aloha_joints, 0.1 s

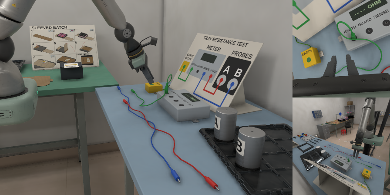R joints 6 29 8 118 -3 4 23, 597 15 902, 49 6 -87, -29 -93 -23, 24. Torso joints 507. Camera 253 -1042 1192, 28 91 -32, 96 -29 0
[0.106, 0.501, 0.133, 2.051, -0.051, 0.077, 0.400, 0.21, 0.507]

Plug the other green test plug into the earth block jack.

[0.117, 0.507, 0.172, 2.002, 0.020, 0.214, 0.464, 0.21, 0.507]
